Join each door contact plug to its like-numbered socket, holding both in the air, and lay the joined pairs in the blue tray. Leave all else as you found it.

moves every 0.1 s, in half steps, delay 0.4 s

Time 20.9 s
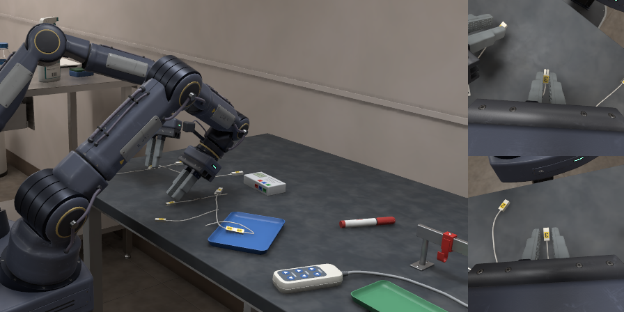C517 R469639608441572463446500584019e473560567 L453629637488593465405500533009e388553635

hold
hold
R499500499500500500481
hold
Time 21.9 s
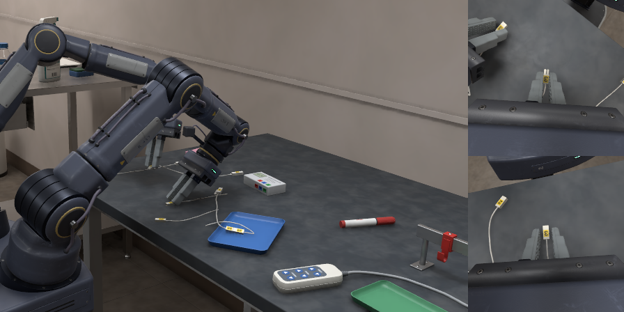C517 R469641608441572463446500584018e473562568 L453629637488593465405500533009e388553635

R492436488500512500500 L505494477500476500500
R496448486500526500500 L506492473500472500500e487488496
R501468484500534500500 L507494471501470499500
R503482484500538500500 L507492471501468499500
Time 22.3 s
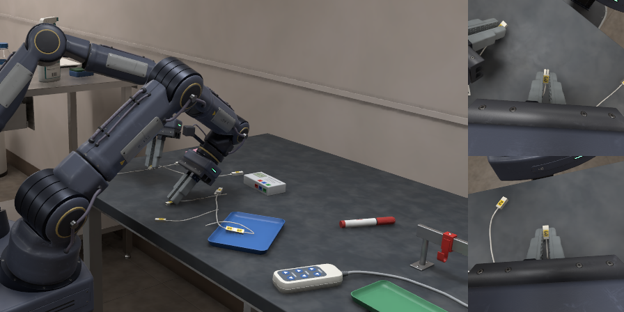C517 R469640608441572463446500584009e473561567 L453629637488593464405500531009e388553635

R504490487500538500500 L507492469500468500500
R505490488500538500500 L507492471499466499500
R505490488500538500500 L507492471499466499500
R505490486500538500500 L507492471500468500500
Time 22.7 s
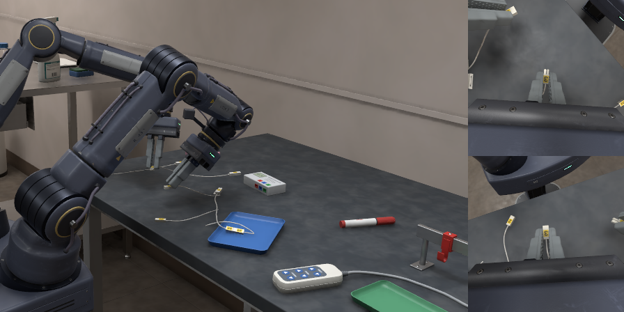C517 R468629605436572473461500592009e471554559 L455628631496593463401500511009e385550633

R506490487500538500500 L506494470500468500500
R508490488500536500500 L506492473500468500500
R506490487500536500500 L507492471500468500500
R506490487500538500500 L506492470500468500500
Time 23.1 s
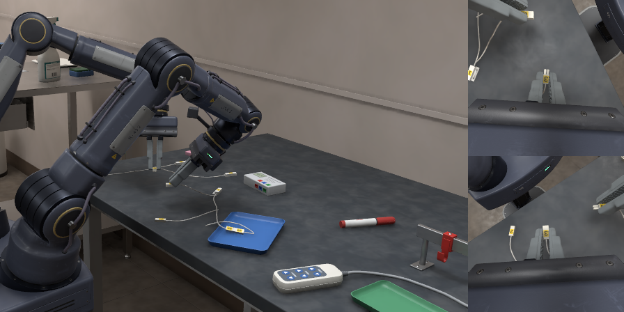C517 R470627603431572493489500599009e470549550 L457627625506593463401500485009e381546630

R508490488500538500500 L506492473501468499500
R508490488500536500500 L506492473501468499500
R508492488500538500500 L506492473500468500500
R509490487500538500500 L506494473500468500500
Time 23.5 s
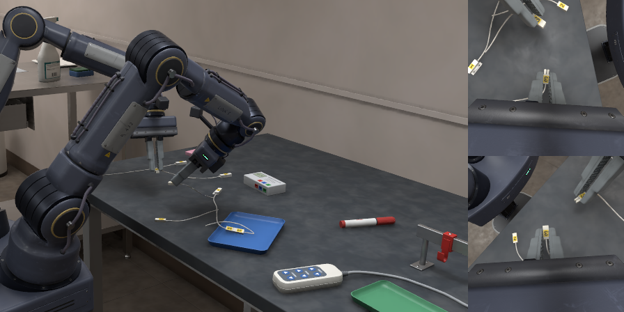C517 R472625600432572512518500598009e466545541 L459625619514593465408500462009e379543625

R507490490500534500500 L509494473500470500500
R503492494500530500500 L511494473500476500500
R493494502500524500500 L516494474500482500500
R482496511501514499500 L516496477
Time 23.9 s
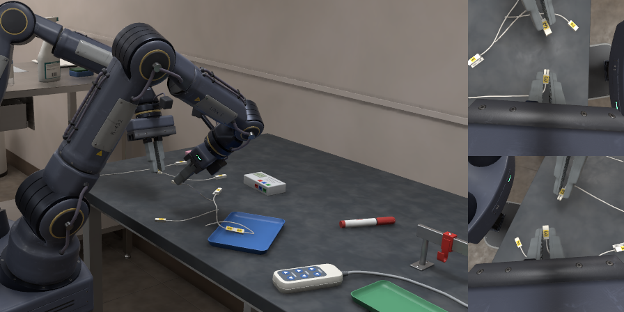C517 R474623597438572531545500589009e462541532 L461624613522593470420500440009e376539620

R479496514 L513498482
L507500493499500499500
hold
hold
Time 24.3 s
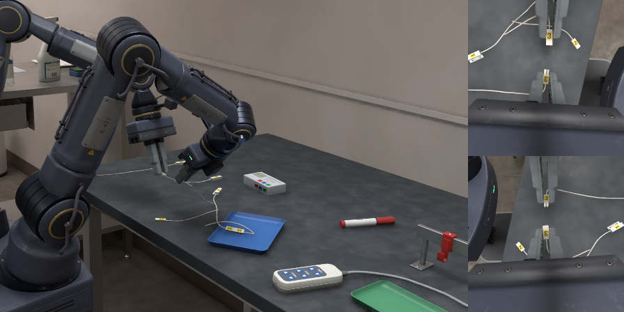C517 R475622596446572545564500577009e456538526 L464623607527593475433500426009e376538614

hold
R497500500 L498496496
L500496492
L502498491
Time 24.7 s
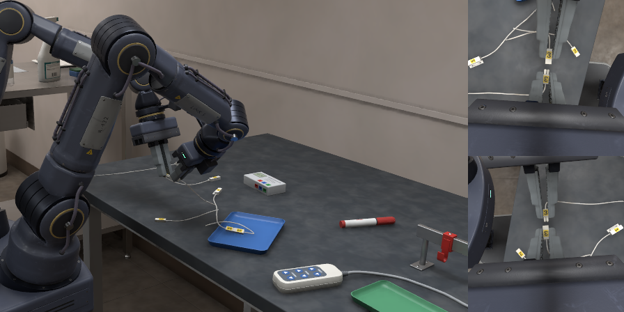C517 R473622598448572546566500575009e455538525 L466623604528593475433500425009e377538613

L505498491
L509498490
L509498490
L507498490
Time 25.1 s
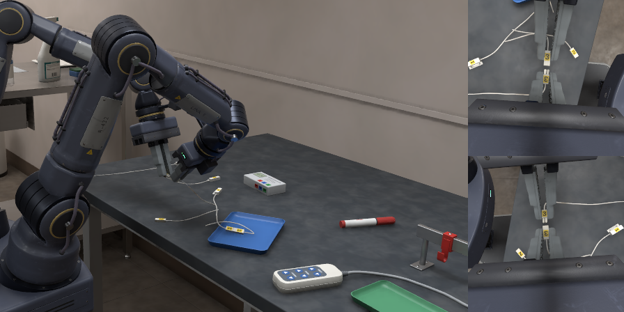C517 R472622598448572546566500575009e455538525 L466623603528593475433500425009e377538613

R494498503500500500500
hold
hold
L508498491
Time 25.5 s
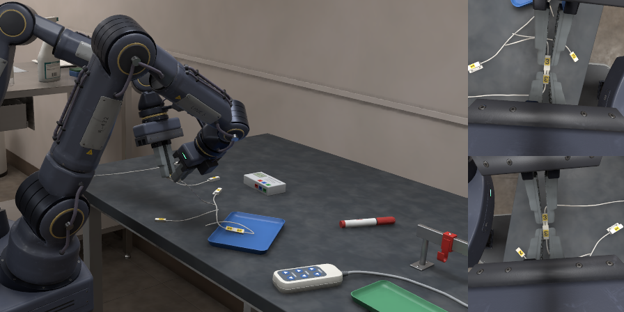C517 R473622598448572546566500575009e455538525 L468623602527593475433500425009e379539612

L515498489
L516498488500500497500
L513498485
hold
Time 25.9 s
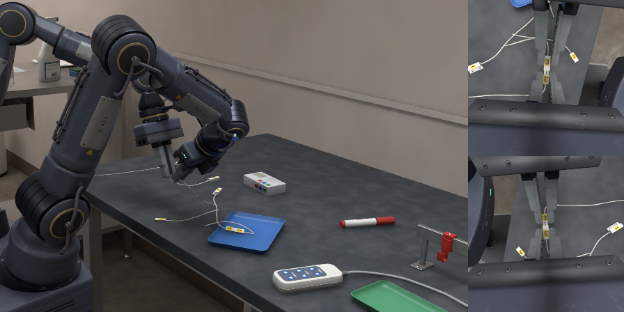C517 R473622598449572546566500575009e455538525 L468623602527593475434500425009e379539611

hold
hold
L497498497
L489498501
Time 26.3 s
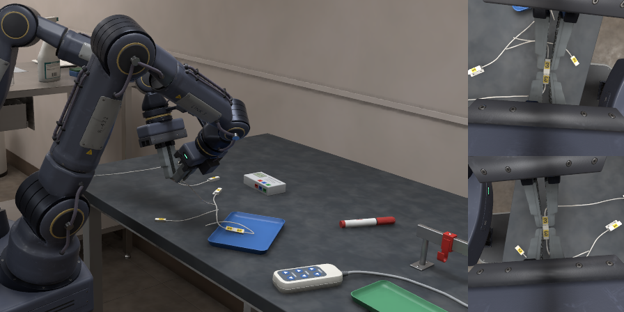C517 R474622597450573546567499574009e455538525 L470623601527593476434500425009e381540610

L486500504
L487500505
L490500505
hold
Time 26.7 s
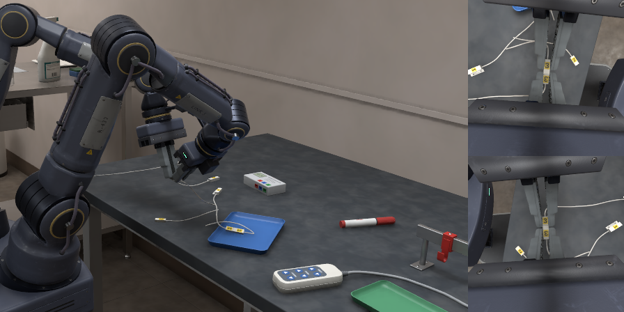C517 R473622598449573546567500575009e455538525 L470623601527593476434500425009e381539610

hold
L497500500
L499500499500500503510
hold
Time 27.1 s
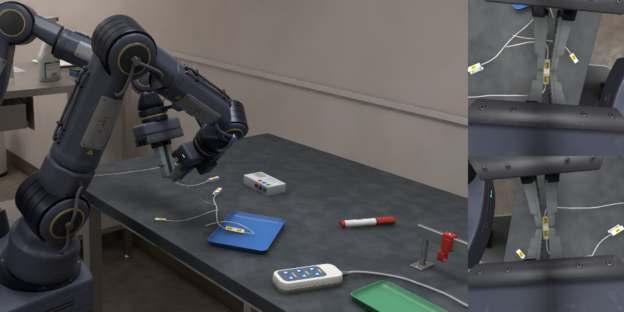C517 R472622598448572546566500575009e455538525 L468623602529593475434501425009e379539611

L496500499500500500500
hold
L497498500
hold
R501498496500498500500 L494494503
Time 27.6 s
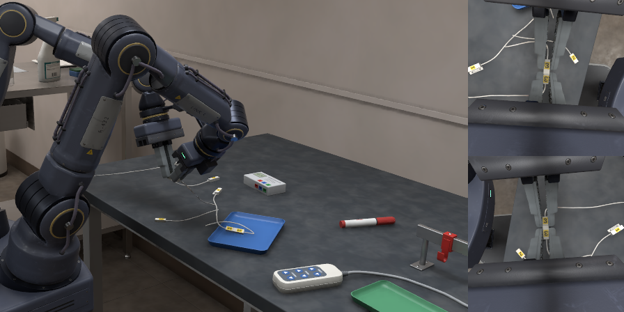C517 R472622598448572546566500575009e455538525 L469623602528593475434500425009e380539611

R516502479500490500500 L480480517
R536508460500478500500 L463466531500502500500
R551510447500470500500 L450462541499512499500
R561512439499466499500 L444468544497522500500
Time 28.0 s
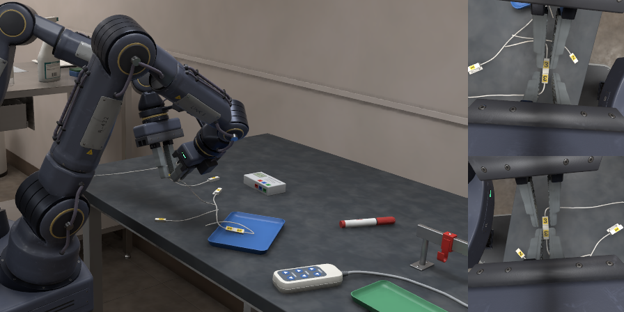C517 R473622598448572546566500575009e455538525 L468623602528593475434500425019e379539611

R562512438499464499500 L452484538497530500500
R565514435499462499500 L460498529497534500500
R565514435500464497500 L464504524497534500500
R565512435500464497500 L467504524497534500500
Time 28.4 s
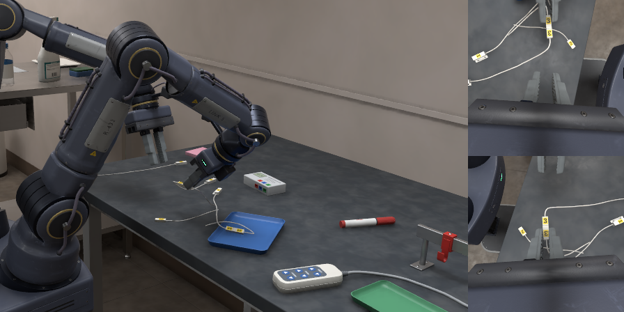C517 R482624589441572537552499585009e460540528 L460616609527592473429500429019e372537614

R565518432499464499500 L466504526499534501500
R562526438499468499500 L466506526497532503500
R551536449500476497500 L467504524496530502500
R538546461499484499500 L470504521497528500500
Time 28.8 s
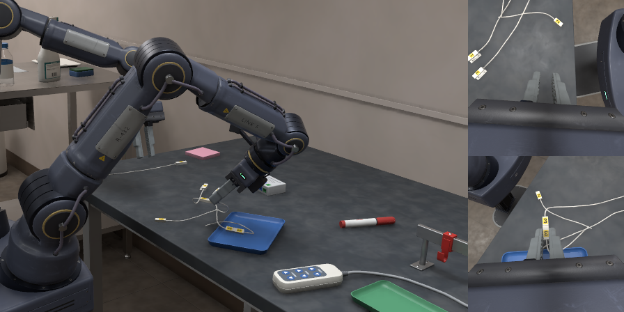C517 R497627574434573519526499596009e471547533 L452616615519592465414499450019e367537621

R523542475499492501500 L474502517499524499500
R512532487499496504510 L479502514500518500500
R503516494 L488500508499508501500
hold
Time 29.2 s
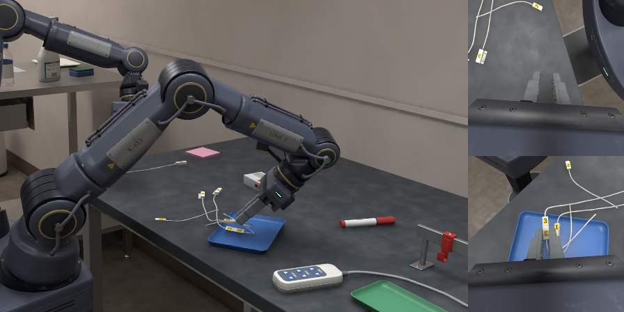C517 R510634562432573504505499600009e481557536 L445617621509591460404497472019e367538626

L497500500500500500500
hold
hold
hold
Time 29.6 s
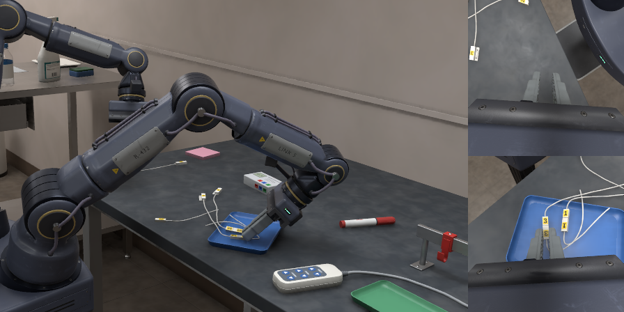C517 R513640559430571502502500600009e486563538 L442617623505591458402497482019e367539628

hold
hold
hold
hold
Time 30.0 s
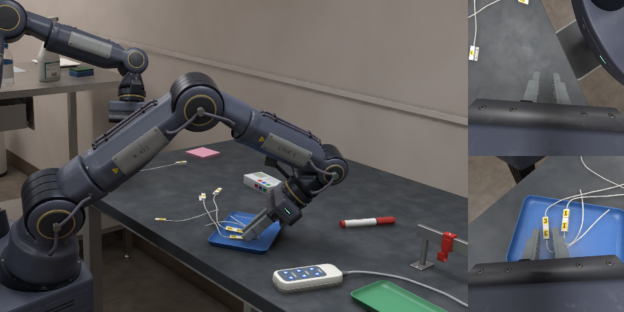C517 R513640559430572502502500600019e486563538 L442617623504591458402497482019e367539628

hold
R497494500 L494500500500502500500
R496480499501502496500 L489504506499510499500
R491464498501502493500 L479508514497520500500
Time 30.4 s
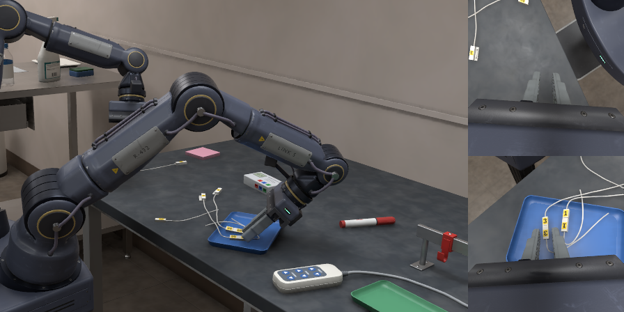C517 R513640559430572502503500600019e486563538 L442617623504591458402497482019e367539628

R479454502501502490500 L473512518496528502500
R465456509501500490500 L470514521496534502500
R453472516501500487500 L469514526496536499500
R443486524501500484500 L469514526494534500500
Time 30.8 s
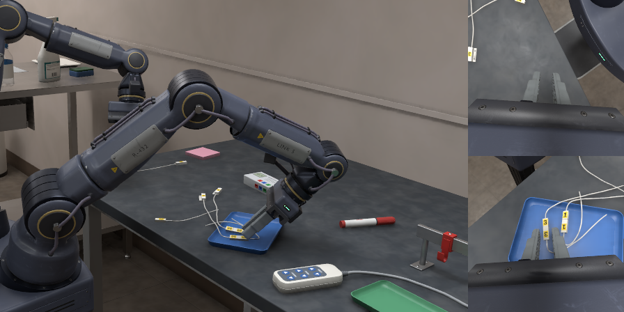C517 R513637559432573503503499600019e485562537 L441618624502590457401497488019e367539628

R441496530499500483500 L467514524496534502500
R441502530499500483500 L469516523496536502500
R442504528499498483500 L469516526496534502500
R442504528499498483500 L469514526496534502500
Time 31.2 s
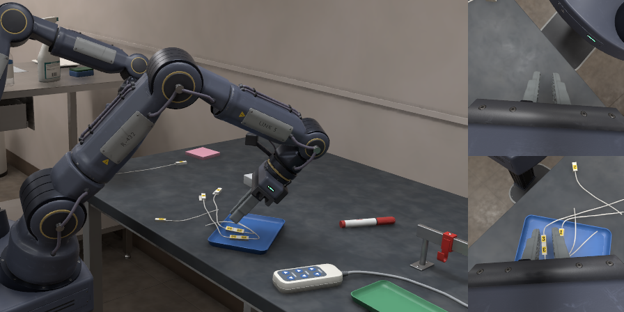C517 R505630561439579503504498600019e476552534 L435621629491589455401496513019e369542632

R441504530499500483500 L469516526494534500500
R441504530499500483500 L470516524496534499500
R443504530499500483500 L469514526497534500500
R441506530499500483500 L469514526496536502500
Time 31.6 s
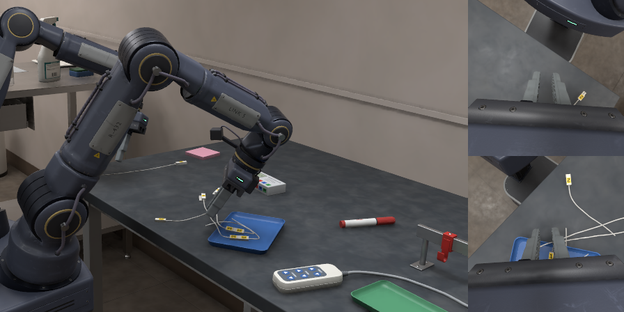C517 R492631568449586502502499600019e465543530 L428625635478587456408496538019e372545636

R445508528499500486500 L469516526496536502500
R447512525499500489500 L469518528496534502500
R456516522500500492500 L466522529497530500500
R463518517500500494500 L463526531497526500500
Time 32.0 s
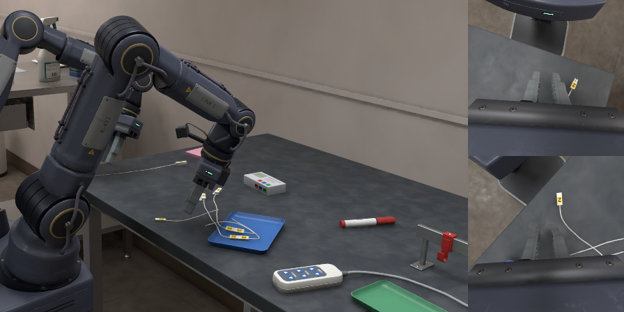C517 R480632575461592501502499600019e456538526 L422628640467586460421498561019e373547639

R469518513 L466530531497518500500
R478514510 L471528525
R487508505 L482518514
L494504503
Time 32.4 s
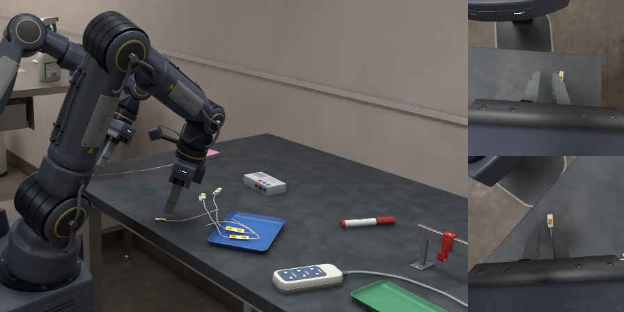C517 R469636580469595501502500600019e452537525 L415633647457584467438500579019e374549642

hold
L499498499
hold
hold
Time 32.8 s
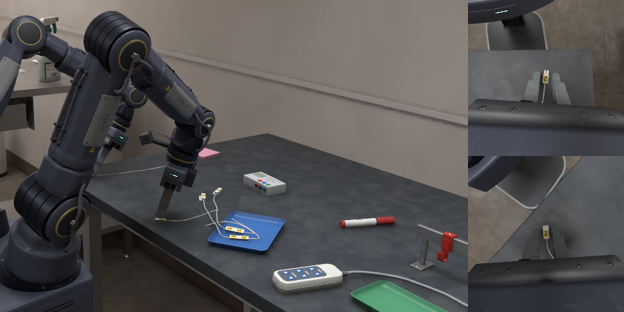C517 R465638582469595501502500600019e452537526 L410638651455584468443500582019e373550644

R500500500
L500500497
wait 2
L499498499
hold
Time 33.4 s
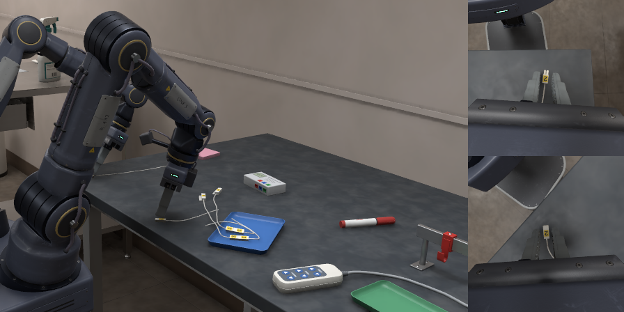C517 R466638582469595501502500600019e452537526 L410638651455584468443500582019e373550644

R499504499 L499502499500502500500
R499512499 L497510500500506500500
R500516497 L497516500500508500500
R499514499 L497516500
R497508497 L499510499
R499504499
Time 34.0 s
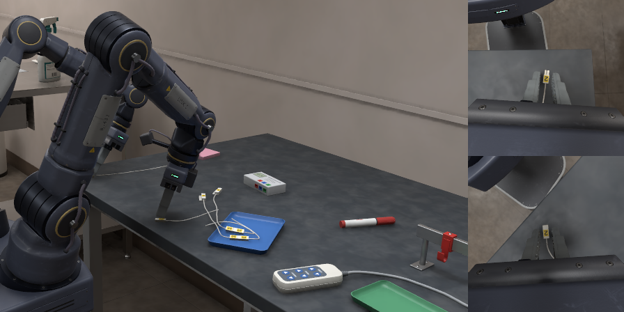C517 R466639582469595501502500600019e452537526 L410638651455584469443500582019e373550644

R499500499
hold
hold
R497498500500500500481 L499500499500500500481
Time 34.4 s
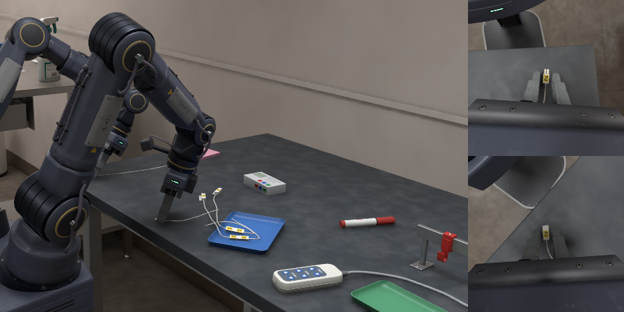C517 R466642582469595501502500600019e454537528 L410642651454584470446500584019e374552645

hold
hold
hold
hold
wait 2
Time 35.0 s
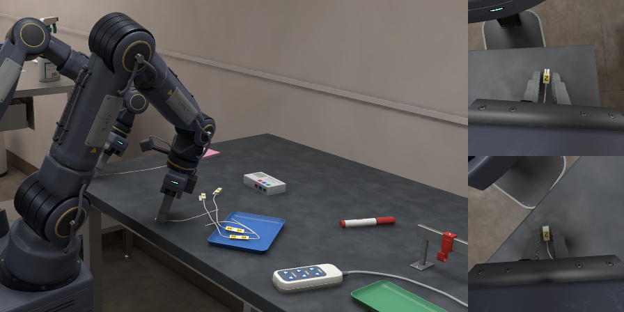C517 R466642582469595501502500600019e454537528 L410642651454584470446500584019e374552645

hold
R497482497 L497482497
R493450493499502501500 L495452490500500497500
R491436495496508507500 L503438484497498489500
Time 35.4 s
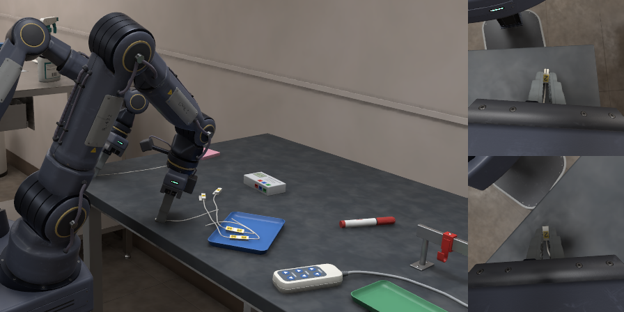C517 R466642582469595501502500600009e454537528 L410642651454584470446500584009e374552645

R492444500492514517500 L520444481490496478500
R493464510487520526500 L536460478487494472500
R498478514484522526500 L541474478487494469500
R498484514484522526500 L541482478487492467500
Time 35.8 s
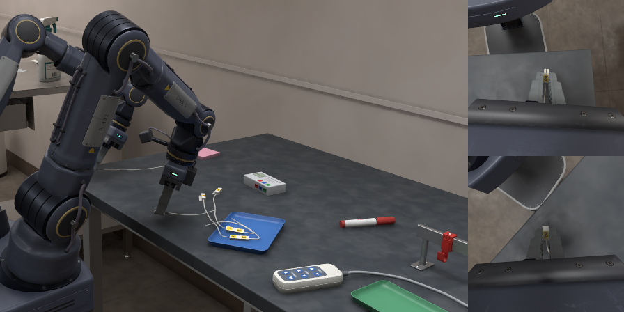C517 R465635581468595501504501600009e451536525 L410635650456585470446501584009e372549643

R495486514487522526500 L540484477486492465500
R498486514487522526500 L540482480486494465500
R498484514486522528500 L543480480486494465500
R497484516487522526500e531520523 L542482481487494467500
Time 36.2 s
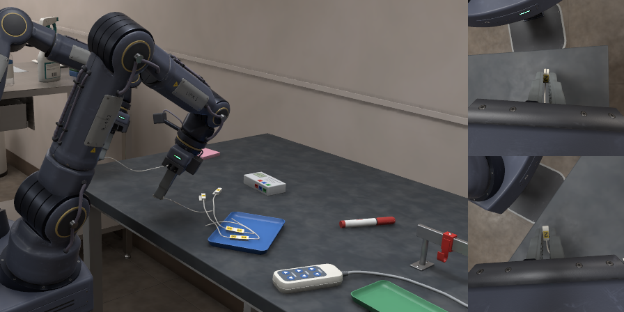C517 R464628583451587498518513598009e453537528 L418627645476589461445521581009e365546642

R498484517487522526500 L540482480487494467500
R499484516487522526500 L540480480487494467500
R498484517487522526500 L541480478486492468500
R498484517487520526500 L541480478486492468500
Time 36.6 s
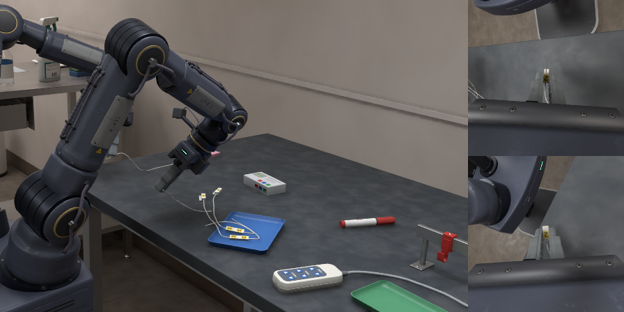C517 R464625587434575499530528591009e459540534 L427624641501587451449543575009e359545642

R499482516487520526500 L540478480487494467500
R499482516487522526500 L539478481486494465500
R499482518486524528500 L540476480486494465500
R501484520486522528500 L542476481487494467500
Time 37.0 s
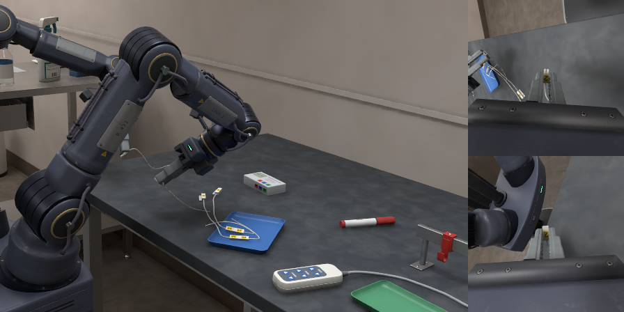C517 R464621591421561504537543582009e465544539 L437620637524578443458562567009e355545643

R502484518487522526500 L539476481487492467500
R501482517486522525500 L537478483487492467500
R501482517486522525500 L539476481486494465500
R501484520487522526500 L539476481484494467500
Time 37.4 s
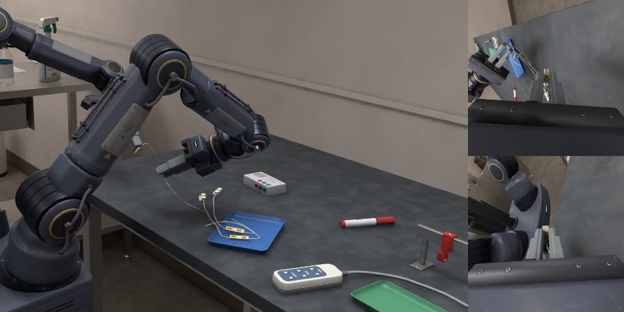C517 R464617595411544512539559570009e469547542 L446615632546563437474577558009e352546646

R502482521487522526500 L537474483486494468500
R502482518487522526500 L537474483487494467500
R504484517487522526500 L535476483487494467500
R504484520488520525500 L530478482487492469500
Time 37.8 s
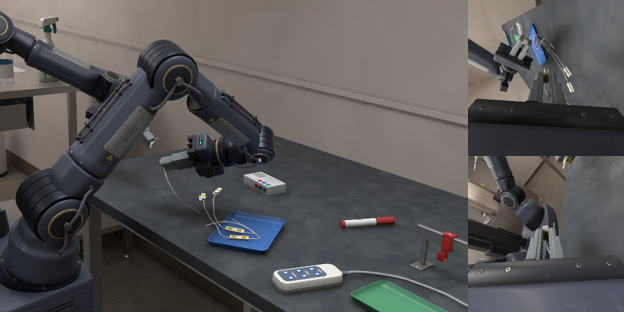C517 R465614599407529523537574557009e472550544 L455610629562543434492587549009e350549650

R504482522488518522500 L527482479489494474500
R504482525491514516500 L519490474492496479500
R503484530495508509500 L508500470495498487500
R500488524499504504500 L500504476
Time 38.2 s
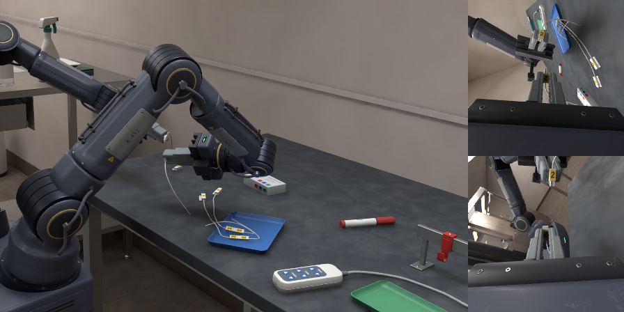C517 R466611604408513537529586543009e474552544 L464605625573519434512591540009e351556658

R499494513 L498500487
hold
hold
hold
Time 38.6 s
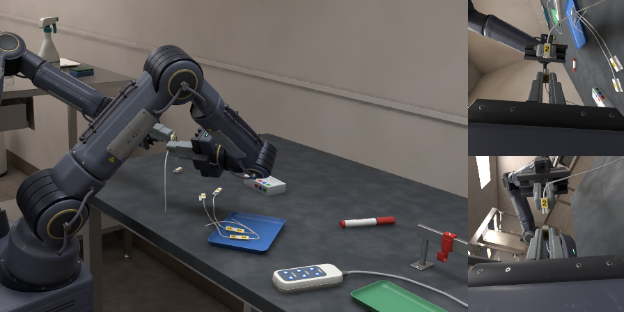C517 R467607610410506544523591535009e475552545 L467604619576506436523591535009e353564664

hold
hold
hold
hold
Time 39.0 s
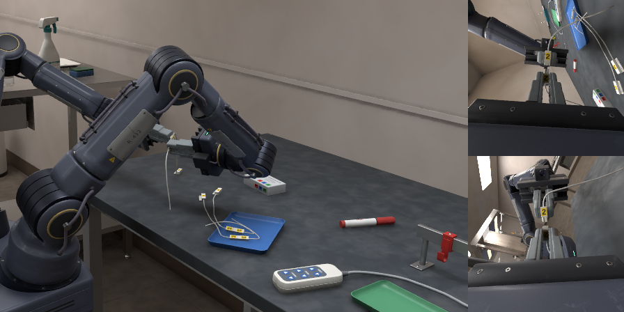C517 R467607611411505544523591535009e475553546 L467604619576506436523591535009e353564664

hold
hold
hold
hold
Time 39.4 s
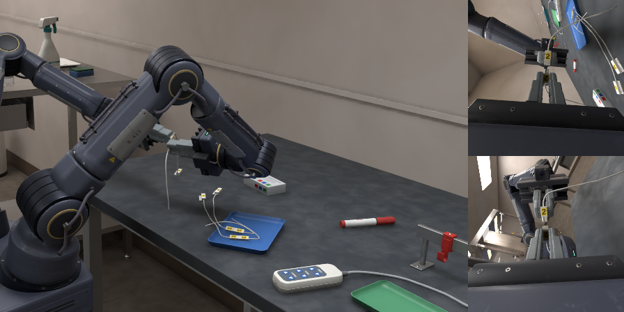C517 R467607611411505544523591535009e475553545 L467604619576506436523591535009e353564664

hold
hold
hold
hold
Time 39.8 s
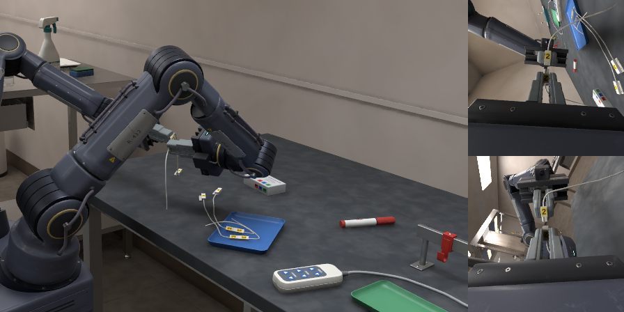C517 R467607611411505544523591535009e475553545 L467604619576506436523591535009e353564664

hold
hold
L497500497
L496502496
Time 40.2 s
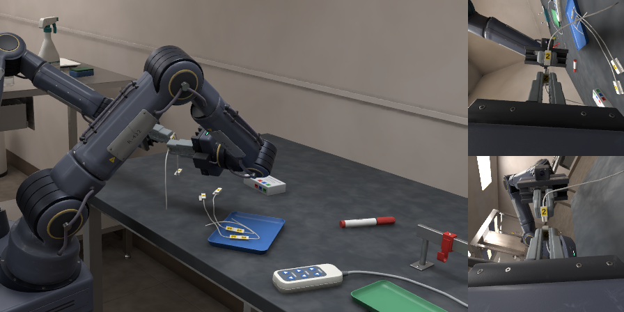C517 R467607611411505544523591535009e475553545 L467604619576506436523591535009e353564664

L495502493
L497502489
L498504485
L498506485
L496504486
hold
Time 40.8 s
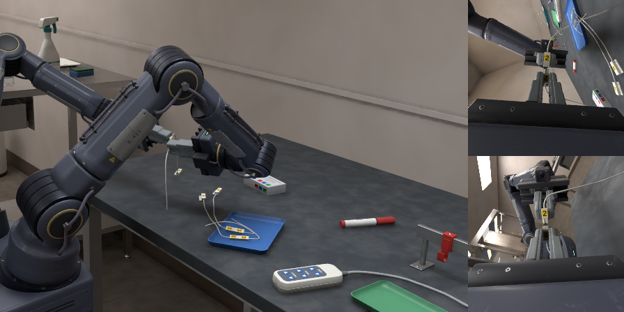C517 R467607611411505544523591535009e475553546 L467604618576506436523591535009e353565664

hold
hold
L496502486
L496504478
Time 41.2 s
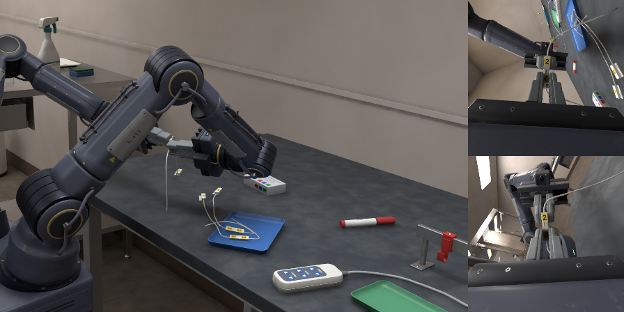C517 R467607610410506544523591535009e475553546 L467605616577506436523591535009e353566665

L496504475500502500500
L496504475
hold
hold
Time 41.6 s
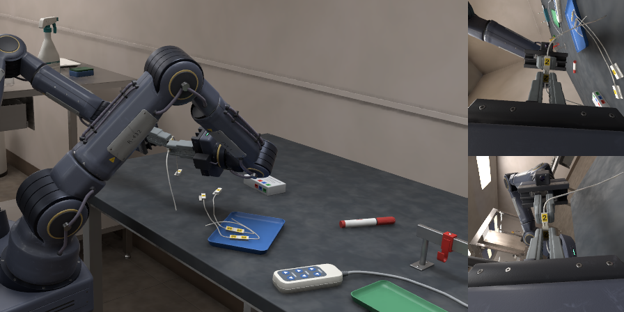C517 R467607610410506544523591535009e475553546 L467605616577506437523591535009e353566665

hold
L495500493
L496498502
L497496506
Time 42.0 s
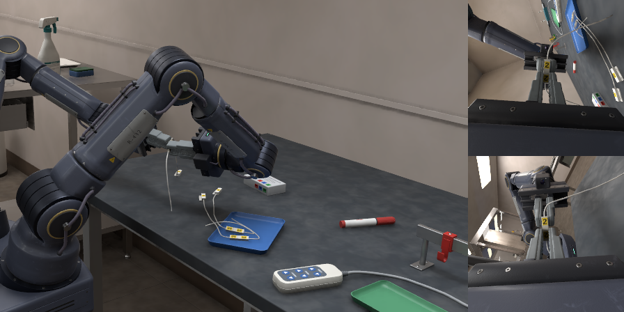C517 R467607610410506543523591535009e475553545 L467606614578505437522591535009e353566666

R499496501 L499496507
hold
L499498504
hold
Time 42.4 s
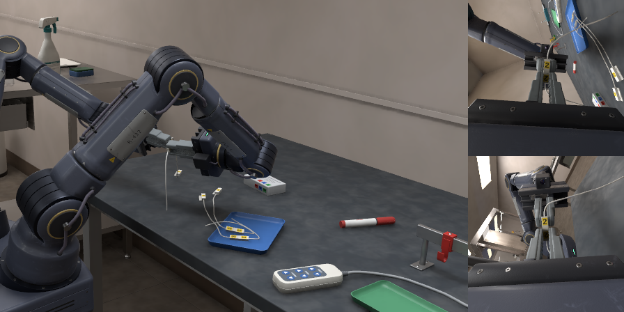C517 R467607610410506544523591535009e475553546 L467606615577505437523591535009e353566666

hold
hold
hold
hold
